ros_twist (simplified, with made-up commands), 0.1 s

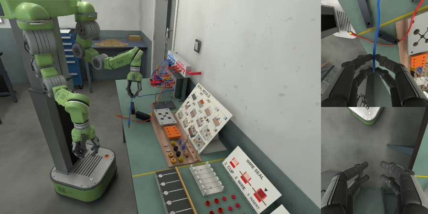R 405 -422 122, 0 0 -100, 82 57 0, 27, tips 18 -21 147, 18 21 146, -18 22 146, -18 -21 146. L 452 44 192, 3 -27 -96, 99 13 0, 3, tips 18 7 148, 18 -11 148, -18 -10 148, -18 9 148. Base. Camera 837 -938 756, -17 83 -52, 97 24 6

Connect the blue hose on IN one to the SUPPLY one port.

right_twist: {linear: {x: 0.000, y: 0.000, z: 0.000}, angular: {x: 0.00, y: 0.00, z: 0.00}}
right_gripper: {position: 0.026}
right_thumb: {thumb_x: 0.000, thumb_y: 0.000, thumb_z: 0.000}
right_index: {index_x: 0.000, index_y: 0.000, index_z: 0.000}
right_middle: {middle_x: 0.000, middle_y: 0.000, middle_z: 0.000}
right_ring: {ring_x: 0.000, ring_y: 0.000, ring_z: 0.000}
left_twist: {linear: {x: 0.056, y: -0.006, z: -0.004}, angular: {x: -0.04, y: -0.01, z: 0.65}}
left_gripper: {position: 0.000}
left_thumb: {thumb_x: 0.000, thumb_y: 0.000, thumb_z: 0.000}
left_index: {index_x: 0.000, index_y: 0.000, index_z: 0.000}
left_middle: {middle_x: 0.000, middle_y: 0.000, middle_z: 0.000}
left_ring: {ring_x: 0.000, ring_y: 0.000, ring_z: 0.000}
cmd_vel: {linear: {x: 0.000, y: 0.000}, angular: {z: 0.00}}
